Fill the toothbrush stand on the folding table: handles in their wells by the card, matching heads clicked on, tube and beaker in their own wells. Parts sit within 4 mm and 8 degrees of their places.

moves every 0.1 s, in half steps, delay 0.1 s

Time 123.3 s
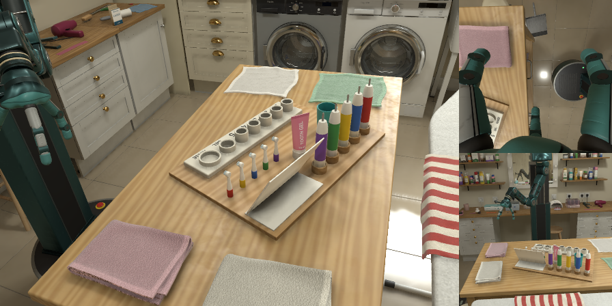C536 R387604413496597477440516578148t500416653i573542653m427542653e358587491

hold
B504500499
B514500497
B528500494
B542500491
B553499489
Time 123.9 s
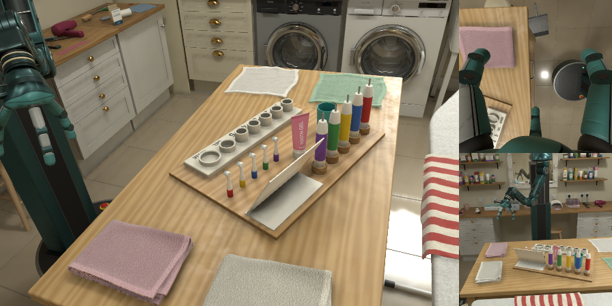C536 R394604409497597477441517579148t500416653i573542653m427542653e367587488

B560499488
B564499488
B564499489
B560499488
B553500490
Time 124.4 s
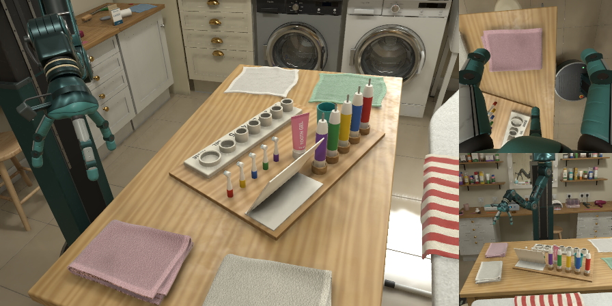C536 R422604395495597477445516582148t500416653i573542653m427542653e395587476

B543500492
B531500493
B516500495
hold
hold
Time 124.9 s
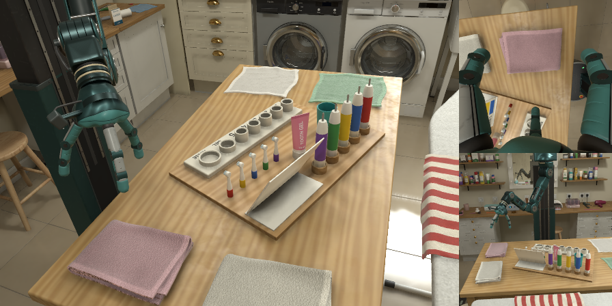C536 R431604390494597477446516583148t500416653i573542653m427542653e408587471

hold
hold
hold
hold
hold
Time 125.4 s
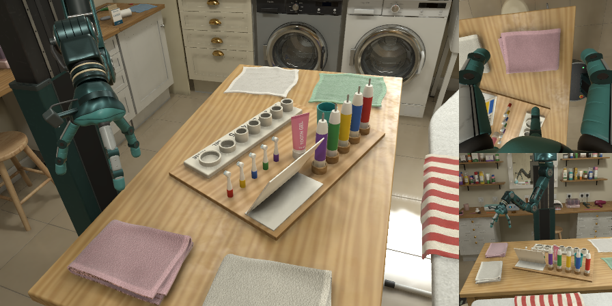C536 R431604390494597477446516583148t500416653i573542653m427542653e407587471

hold
hold
hold
R526496511496492501500t500503500i497498500m503498500
R552492523489484503500t500509500i493496500m507496500
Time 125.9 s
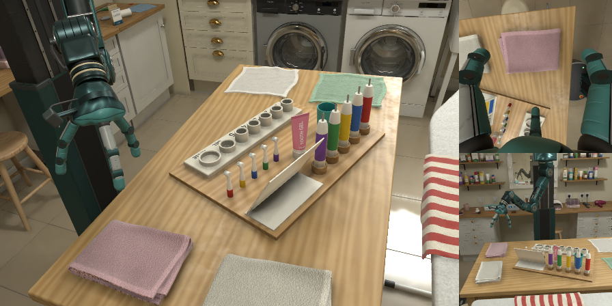C536 R432604391495597476445517582148t500417653i572542653m428542653e408588471

R573486537483476504500t500512500i490494500m510494500
R586482544480472505500t500510500i491495500m509495500
R590482545478468507500t500507500i491495500m509495500
R584484542478468507500t500505500i491495500m509495500
R579486538478468505500t500505500i491495500m509495500
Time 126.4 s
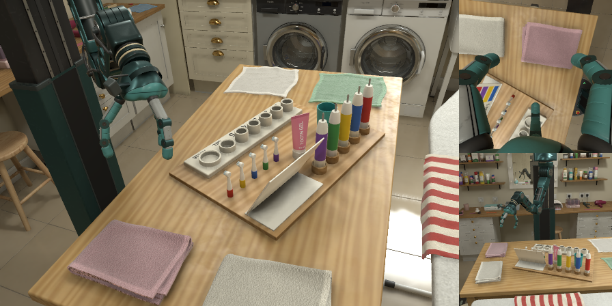C536 R453599401498591458425527561118t500431653i557533653m443533653e414591481

R578486536478466505500t500506500i491495500m509495500
R575488537478466505500t500507500i490494500m509495500
R575486537478468505500t500508500i490494500m510494500
R571486536478468505500t500508500i490494500m510494500
R570486534478466505500t500508500i490494500m510494500
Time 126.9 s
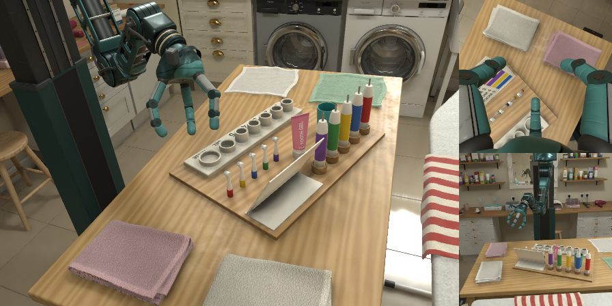C536 R473596410509581442410532530089t500442653i543525653m457525653e417594489

R570488532478466505500t500508500i490494500m510494500
R570488532476468504500t500508500i491495500m509495500
R570488534476468504500t500510500i495497500m505497500
R568488533478466507500t500512500i496498500m504498500
R568488533478466507500t500505499i498499499m502499499
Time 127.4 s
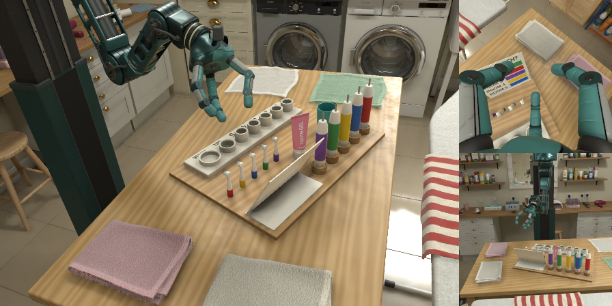C536 R492592419524568431405529496062t500457653i532519653m467519653e419594494

R570486534478466505500t500509497i486492495m514492495
R570486534478468505500t500503500i499500500m501500500
R572486532478468505500t500505500i496497499m505497499
R574486535478466505500t500501501i506504502m494503502
R576486535478466505500
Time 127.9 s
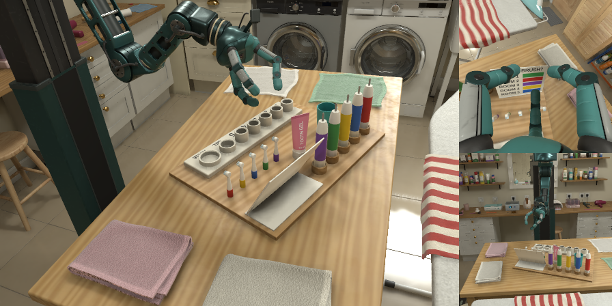C536 R513587429544554428411519460050t500464652i528516652m472516652e424593495

R578486536478466507500
R582484537478468507500
R587482540478468505500
R587482540478468505500
R576484533483472504500
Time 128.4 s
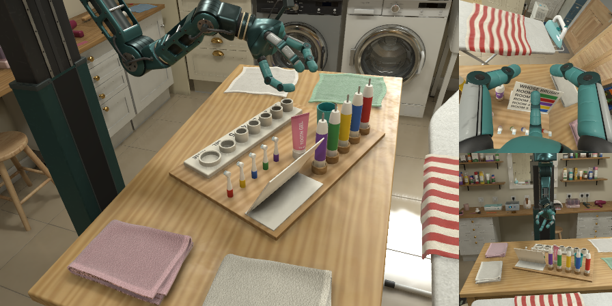C536 R533583438560544433424505436054t500464652i531518652m470518652e433588494

R557488527487480503500
R531494516
R509498506498496500500
R500498500500498500500
hold
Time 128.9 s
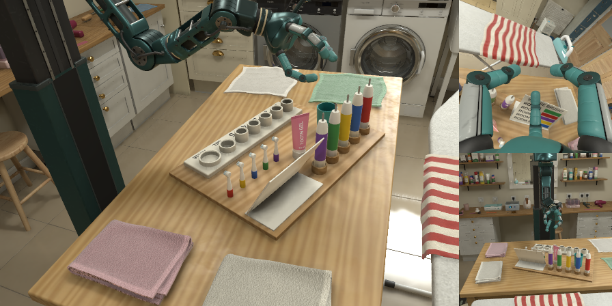C536 R541582442565540436430500429054t500464652i531518652m469518652e437585493

hold
R500502498
R500510500e500510500
R498524500e500524500
R498540500e498538500
R500550500e498544501
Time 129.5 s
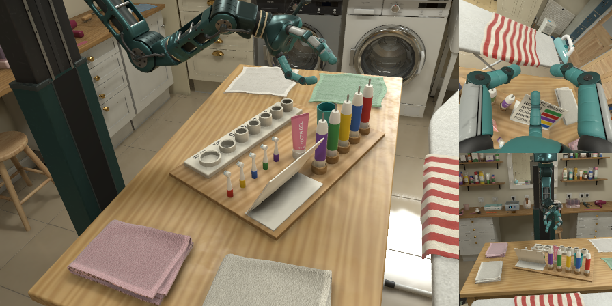C536 R541586442565541436430500429054t500464652i531518652m469518652e437590493

R500554500e498546501
R500546500e500544502
R500542500e500542500
R500542500e500542500
R500540500e500542500
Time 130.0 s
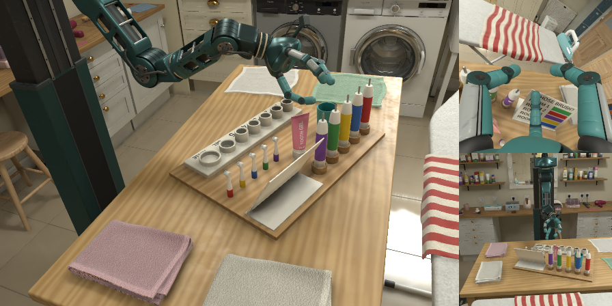C536 R541599442565541436430500429054t500464652i531518652m469518652e437601494

R500540500e500542500
R500534500e502540499
R500524500e504534499
hold
hold
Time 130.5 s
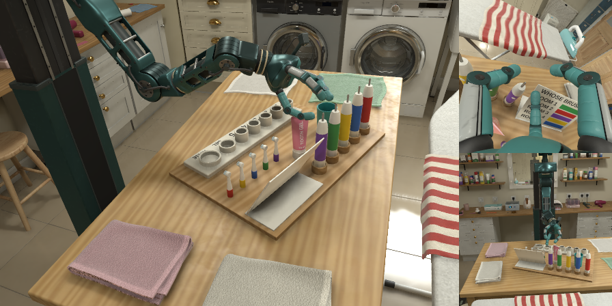C536 R541606442565541436430500429054t500464652i531518652m469518652e438610493

hold
hold
hold
R500526498
R502552499
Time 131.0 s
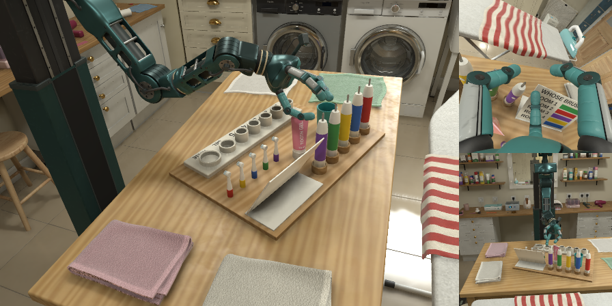C536 R541606442565540436430500429054t500464652i531518652m469518652e437610493

R500570498500502500500
R500572500
R500566502
R500552502
R500530500
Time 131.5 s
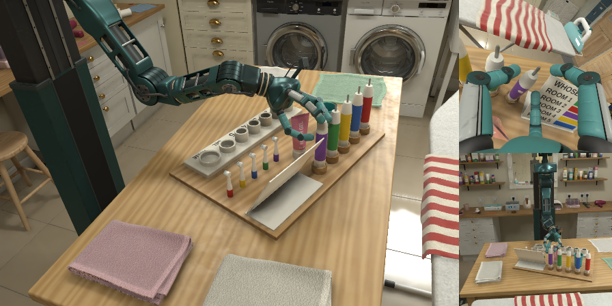C536 R541623441565540435429500429054t500464652i531518652m469518652e434613496

hold
hold
hold
Rt500504500i496498500m504498500
hold
Rt500504500i496498500m504498500
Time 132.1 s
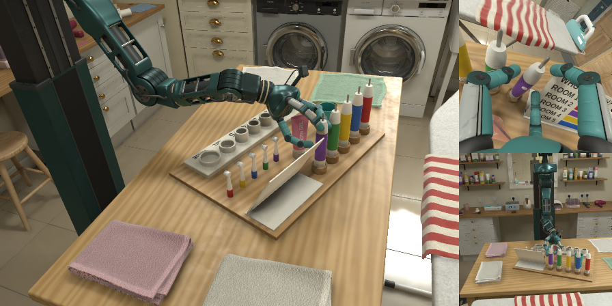C536 R541626441565540435429500429051t500466652i529517652m471517652e433613496

Rt500504500i496498500m504498500
Rt500504500i496498500m504498500
Rt500504500i496498500m504498500
Rt500504500i496498500m504498500
Rt500504500i496498500m504498500
